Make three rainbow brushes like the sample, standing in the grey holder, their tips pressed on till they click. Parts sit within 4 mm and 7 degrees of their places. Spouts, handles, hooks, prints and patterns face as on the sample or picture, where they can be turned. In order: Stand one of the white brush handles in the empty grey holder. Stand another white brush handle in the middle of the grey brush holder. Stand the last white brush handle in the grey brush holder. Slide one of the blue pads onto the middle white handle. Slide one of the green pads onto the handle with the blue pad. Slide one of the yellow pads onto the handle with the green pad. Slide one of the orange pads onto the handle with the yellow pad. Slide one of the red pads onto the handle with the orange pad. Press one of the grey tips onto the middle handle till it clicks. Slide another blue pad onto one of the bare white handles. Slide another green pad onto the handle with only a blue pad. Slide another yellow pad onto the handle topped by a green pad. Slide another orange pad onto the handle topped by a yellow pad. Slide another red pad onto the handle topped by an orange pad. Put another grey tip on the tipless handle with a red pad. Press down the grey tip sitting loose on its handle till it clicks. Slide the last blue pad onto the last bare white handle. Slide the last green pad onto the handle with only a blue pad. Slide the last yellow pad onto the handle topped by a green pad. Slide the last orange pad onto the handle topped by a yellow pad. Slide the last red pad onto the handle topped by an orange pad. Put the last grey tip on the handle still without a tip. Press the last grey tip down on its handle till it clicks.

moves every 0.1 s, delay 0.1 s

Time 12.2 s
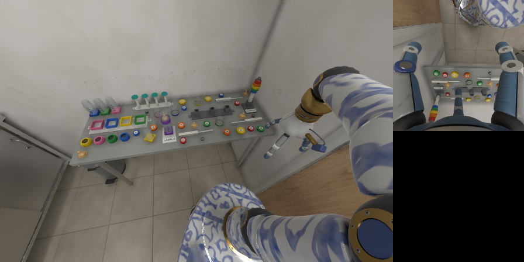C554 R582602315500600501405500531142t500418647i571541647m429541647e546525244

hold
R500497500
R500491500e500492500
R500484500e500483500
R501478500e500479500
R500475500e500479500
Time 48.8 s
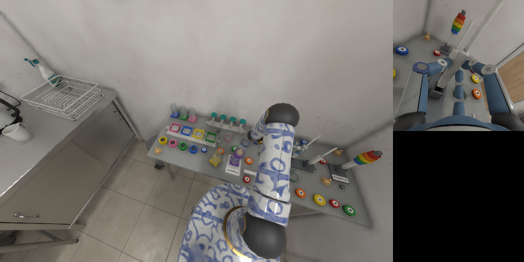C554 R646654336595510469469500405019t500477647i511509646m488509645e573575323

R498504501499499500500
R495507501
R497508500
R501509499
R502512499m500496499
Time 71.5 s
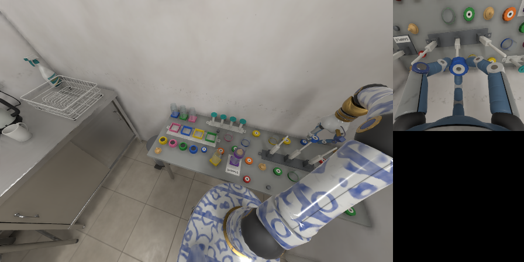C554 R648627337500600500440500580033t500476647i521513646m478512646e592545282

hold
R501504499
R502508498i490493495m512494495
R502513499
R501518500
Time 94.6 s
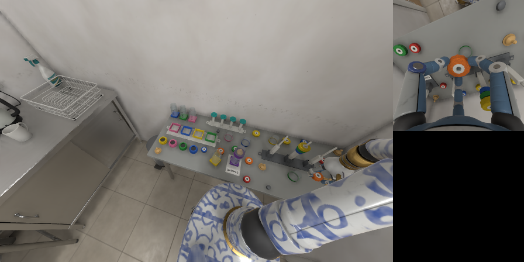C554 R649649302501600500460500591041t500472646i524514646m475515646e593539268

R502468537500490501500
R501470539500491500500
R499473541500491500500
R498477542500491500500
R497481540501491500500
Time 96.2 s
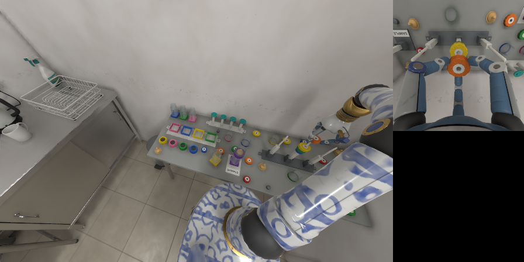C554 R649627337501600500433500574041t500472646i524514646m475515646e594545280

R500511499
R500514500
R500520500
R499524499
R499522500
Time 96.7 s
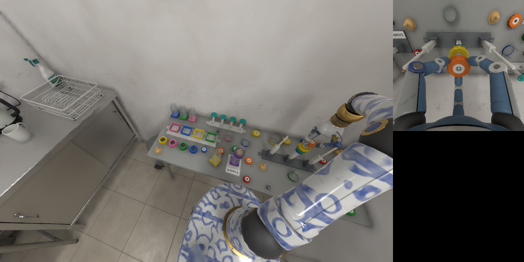C554 R649634337501600500433500574041t500472646i524514646m475515646e596546281

R500516500500500500500t500506498i492495497m508495497
R500508500t500502499i497498499m503498499
R500503500t500499500i501500500m499500500
Rt500499500i501501500m499501500
Rt500498500i502501500m499501500
Rt500498500i502501500m498501500
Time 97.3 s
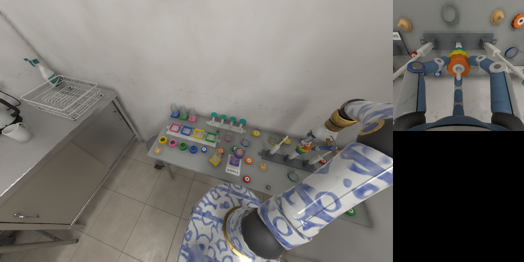C554 R649642337500600500433500574044t500470646i526515647m473515646e597548282

Rt500496500i503502500m497502500
Ri504502500
Rt500497500
hold
hold
Rt500499500
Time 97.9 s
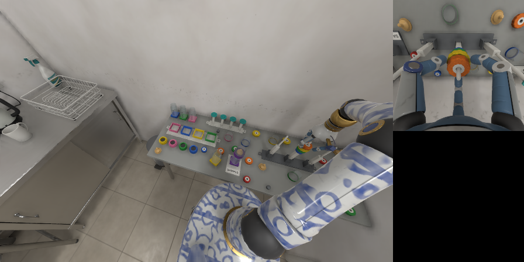C554 R649642337500600500433500574054t500465646i531518647m470517646e597548282

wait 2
R500487500
R501475499t500502500i498499500m501499500
R504474493500503500500i496498499m504498499
R508482486500507500500t500501500i499499500m501499500
R515495475500507501500t500502500i497498499m503498499
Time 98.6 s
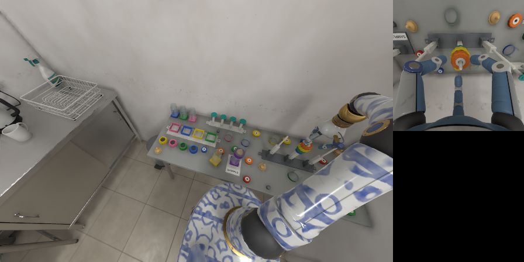C554 R650633335501600500435500576050t500466646i528516646m472516646e595546280

R520506466500505501500t500500501i501500501m499501501
R523514460500504500500
R524518459500503500500
R524521460500503500500
R523524462500503500500
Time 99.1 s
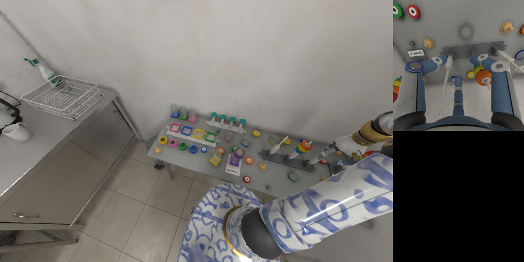C554 R660637317500600500442499581051t500466647i529516647m471517647e599545273

R522527463499503500500
R522529465499503499500
R521532467500504499500
R520533468500504500500
R521534468500503500500
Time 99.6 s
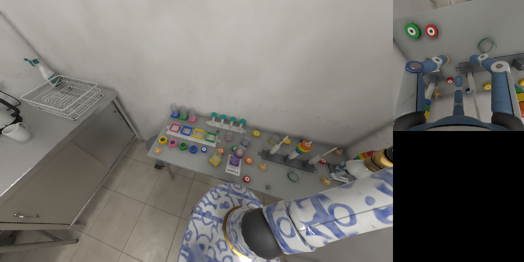C554 R673654296500600500448500585051t500466647i529516647m471517647e608551267

R521535469500503499500
R520535470500504499500
R519533472
R516528476500503499500
R511520482
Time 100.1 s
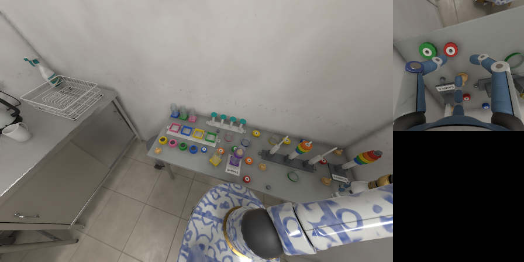C554 R684673280499600500453499588051t500466647i529516647m471517647e619564262

R506510491
R502503497500501500500
hold
hold
R499512500
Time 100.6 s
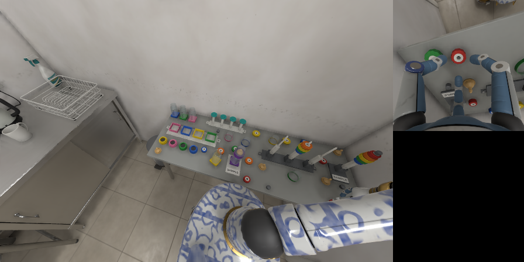C554 R686677276500600500455499589051t500466647i529516647m471517647e623568260

R499524500499500500500t500504500i496498500m503498500
R500526500t500506500i494497500m505497500
R500521501t500506500
R500512500t500506500i494497500m505497500
Rt500506500i494497500m505497500
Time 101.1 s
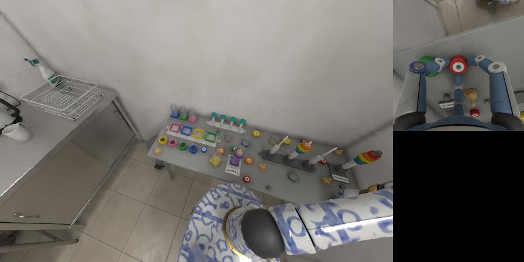C554 R686688276499600500455500589040t500472647i524514647m475514647e625574261

Rt500506500i494497500m505497500
Rt500502499i497498499m502498499
Rt500505497i493496496m507496496
Rt500508496i489493494m511494495
Rt500510496i488493494m512493495
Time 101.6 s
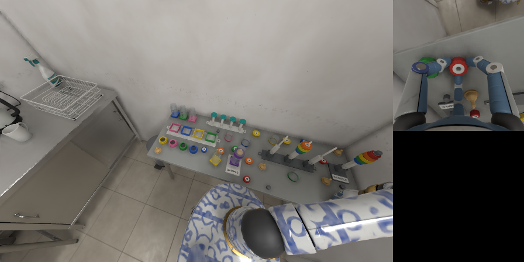C554 R686688276500600500455500589034t500475647i521512647m478513647e626575261

hold
R500497501
R499487502500499499500
R497476504500498499500
R490468512500496500500
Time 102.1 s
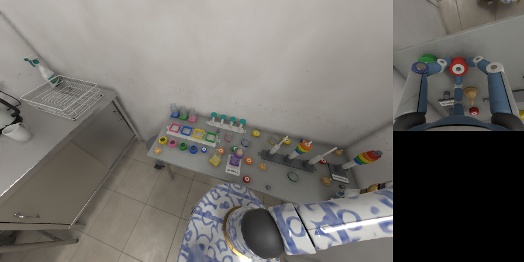C554 R686684277501600500454501589033t500476647i521512647m478513646e625573261

R485464521500496501500
R482463527500496501500
R480464529500497500500
R479466531500497500500
R478466532500497501500
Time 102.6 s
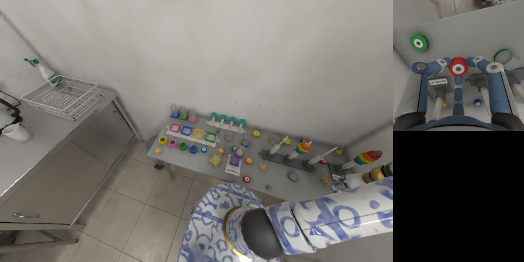C554 R678667288501600500448501586033t500476647i521512647m478513646e615559264

R479466531500497501500
R479467531500496501500
R479467532500496501500
R480467532500497500500
R480468533500497500500
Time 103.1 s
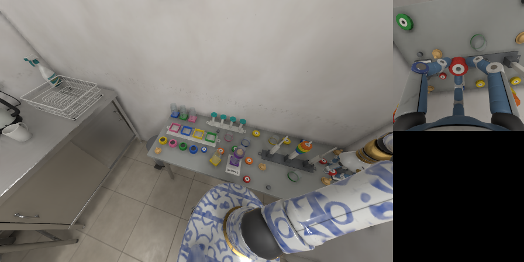C554 R665647307501600500442501582033t500476647i521512647m478513646e604548270

R479470534500496501500
R479472536500496501500
R480474537500497500500
R480477537500497500500
R482480535500496500500
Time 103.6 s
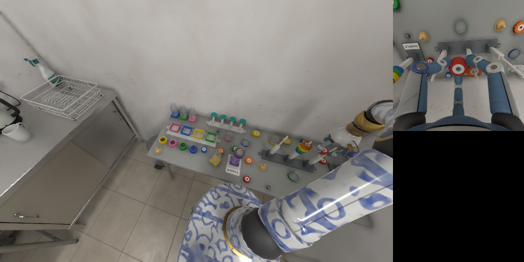C554 R654631326501600500437501578033t500476647i521512647m478513646e596544276

R486488527501496500500
R490497519501496501500
R494500510
hold
hold
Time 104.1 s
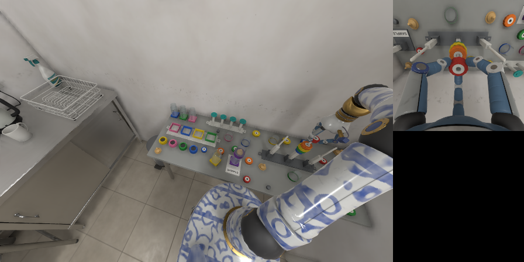C554 R648627337500600500433500574033t500476647i521512647m478513646e594545280

hold
hold
hold
R501500499
R501501499
hold
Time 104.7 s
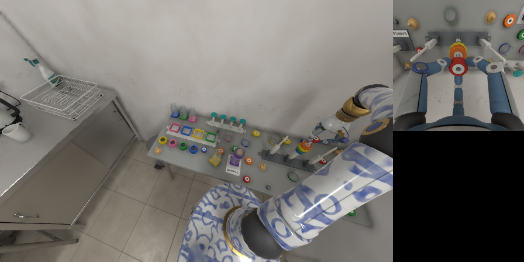C554 R648627337500600500433500574033t500476647i521512647m478513646e594545280

hold
hold
R500504500
R500508499
R500513499
R500516500
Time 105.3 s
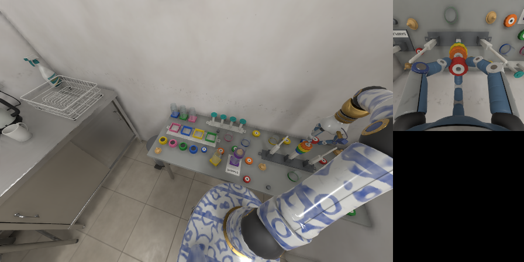C554 R648629337500600500433500574033t500476647i521512647m478513646e594545281

R500517500
R500516500t500507498i492495497m509495497
R500510500t500502499i497498499m503498499
Rt500499500i501500500m499500500
Rt500499500i501501500m499501500
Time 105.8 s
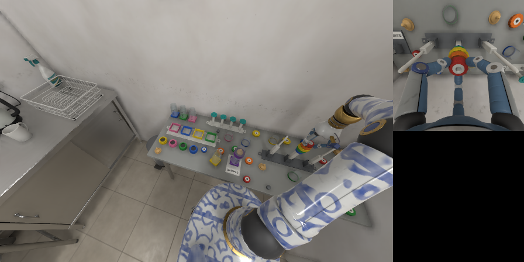C554 R648637337500600500433500574034t500475647i521512647m478513647e596547282

Rt500498500i501501500m498501500
Rt500498500i502501500m498501500
Rt500495500i505503500m496502500
Rm497502500
hold
hold
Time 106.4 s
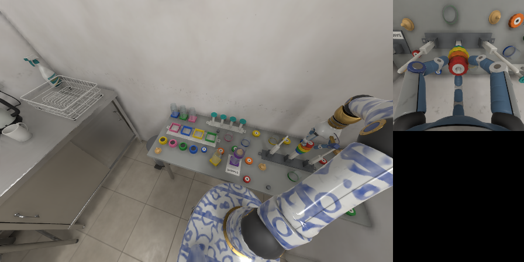C554 R648637337500600500433500574045t500469647i527515647m473515647e596547282

hold
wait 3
R498487501500503500500t500506500i495497500m505497500
R495475503500506500500
R484473509500510500500i495497500m505497500
R473479517501512500500t500504498i495497498m505497498
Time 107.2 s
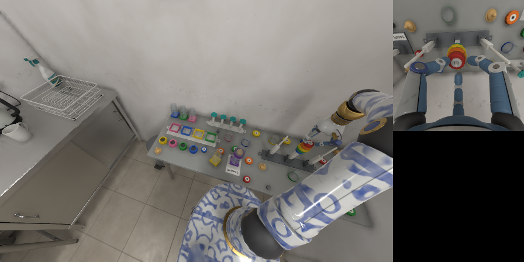C554 R647630338500600501438500578038t500474647i524514647m476514647e594545281

R464488524501511500500t500501500i498499500m501499500
R457495528500510500500
R454501529500509500500
R454505529501508500500
R454508528501509500500
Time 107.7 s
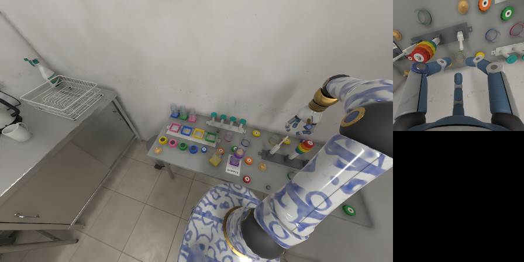C554 R628626350501600501453499588033t500475647i521512647m478512647e584541285

R454510527501509501500
R454513526501511501500
R454517524501512500500
R455521522501512500500
R456523521501511500500
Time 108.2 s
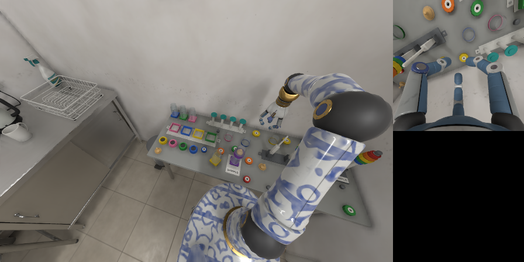C554 R600634366502600503473498596034t500475647i521512647m478512647e575542293

R457525520501509501500
R456526520501507501500
R456526520501507500500
R457526520501506500500
R457526520501505500500
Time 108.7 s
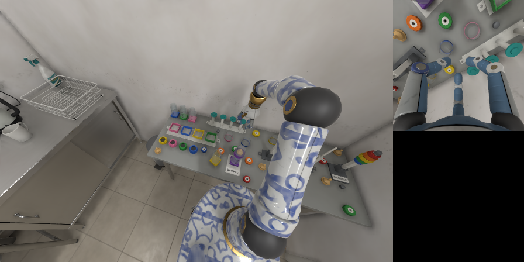C554 R576648378502600504489497599034t500475647i521512647m478512647e567547303

R457526521501505500500
R458528520501505500500
R460530519501505500500
R462533518501506500500
R467535516501505500500
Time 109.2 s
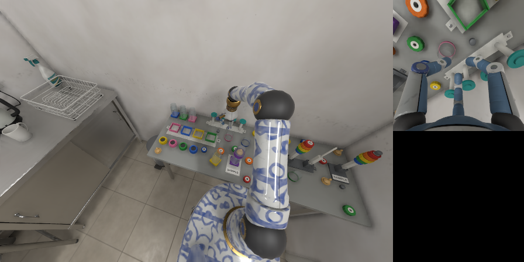C554 R553664389502600504499496600034t500475647i521512647m478512647e556558316

R477533511501504501500
R487528506501503501500
R495516502
hold
R501499500501500500500
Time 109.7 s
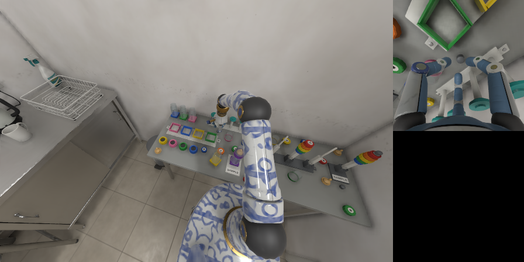C554 R544678393502600504505496600034t500475647i521512647m478512647e549570324

R501499500
hold
R500502500
R502512504
R504522507t500503500i497498500m503499500
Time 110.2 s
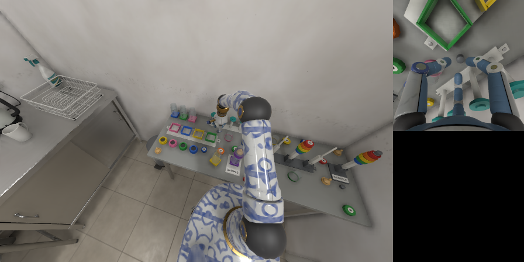C554 R544678393502600505505495600034t500475647i521512647m478512647e549570324

R504525506t500506500i495497500m505498500
R502521503i495497500m505497500
R501512501t500506500i495497500m505497500
R500504501t500506500i495497500m505497500
Rt500506500i495497500m505497500
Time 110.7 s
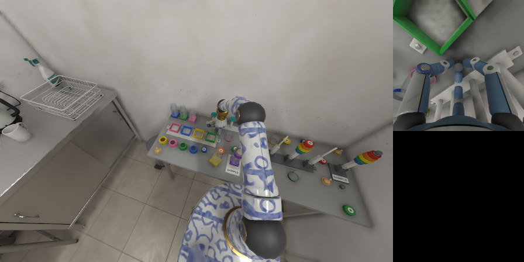C554 R546688396502600505505495600021t500482647i516509647m484509647e550578328

Rt500501499i498499499m501499499
Rt500512494i483490490m516491491
Rt500524485i470482477m529483478
Rt500532478i463478465m537479467
Ri463478466m536480468
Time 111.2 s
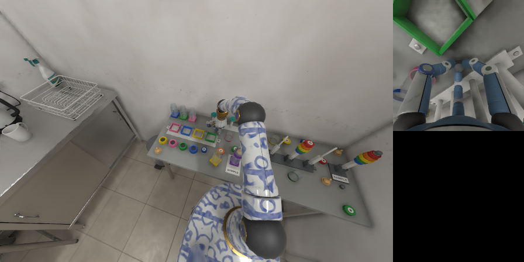C554 R546688396502600505505495600016t500485646i514508647m486508646e550578328

R500497499t500528482i466479470m533482472
R500485497500499500500t500522487i472482478m528485480
R502471495500498500500t500521488i473482480m527486482
R508461490500495500500i473482479m527486481
R515456486500492500500t500523486i471482477m528485479
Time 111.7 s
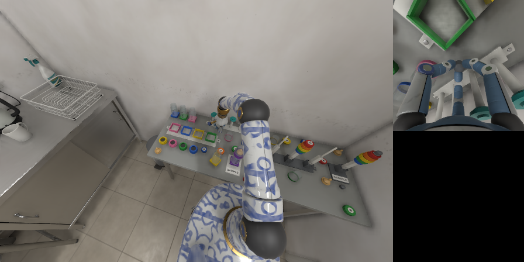C554 R546680394502600505502495600015t500485646i514508646m486508646e550573325

R524457481500492501500
R531461478499492501500t500526484i468480473m531483476
R536467476499492500500t500528482i465478469m534481472
R540471475499492500500t500529480i464478467m535481470
R542473475499493500500
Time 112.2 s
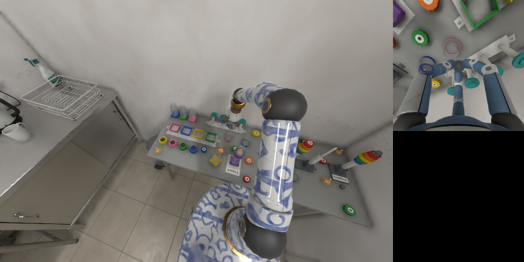C554 R561659383501600506487494599014t500486646i514508646m487507646e559555312

R543474475499493500500
R542474476499492500500
R542473476499492500500
R542473477500492500500
R542473477500492500500
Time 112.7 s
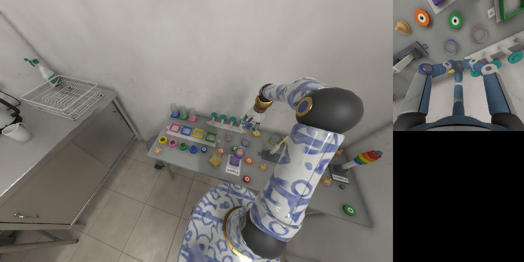C554 R584645369500600506473495596014t500486646i514508646m487508646e570544298

R542473478499491500500
R543473479499491500500
R544475479500491500500
R545478478500491500500
R546482477500490500500
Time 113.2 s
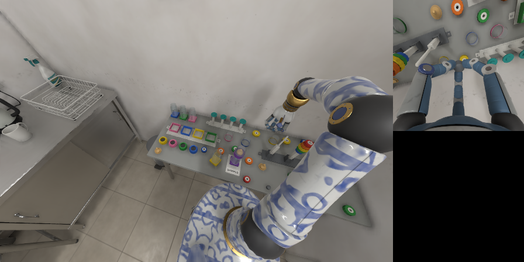C554 R608631357499600506457494590014t500486646i514508646m487508646e577539286

R547486477499490500500
R548490476499491499500
R548494476500491499500i464477466m536481470
R548497476500491500500
R547501477500491500500
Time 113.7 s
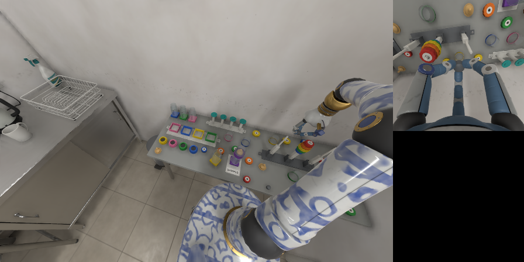C554 R631625345498600505443495582014t500486646i514508646m487508646e586540280

R538505482500493499500
R526508487500495499500
R513506493500497500500
hold
R500500500500500499500
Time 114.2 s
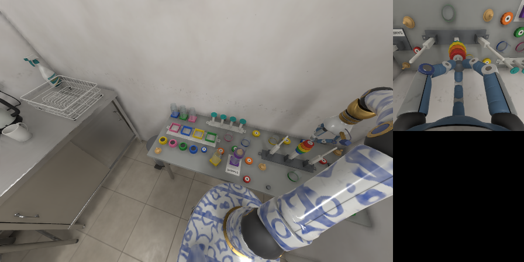C554 R649627336497600505433494574014t500486646i514508646m487508646e595544279

R499500500
hold
R500501500
R500503501
R501506501
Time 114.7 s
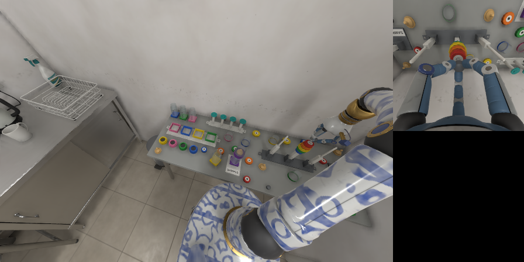C554 R649627337498600505433495574014t500486646i514508646m487508646e594544279

R501509501
R500511501
R500511500
R500510500t500522487i470481477m528485480
Rt500508496i489493494m511494495
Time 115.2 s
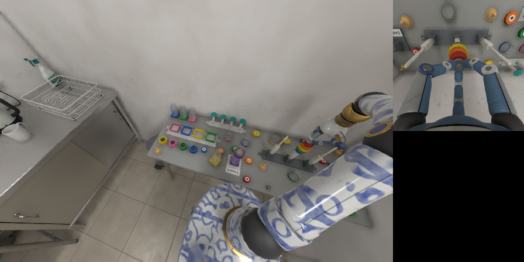C554 R649632337498600505433495574014t500486645i514508646m487508646e596545280

R500503500t500499500i500500501m500500501
Rt500499500i501500500m499500500
R500501500t500499500i501501500m499501500
Rt500498499i501501499m498501499
R500498500t500497499i502501499m498501499
R500488500m498501499
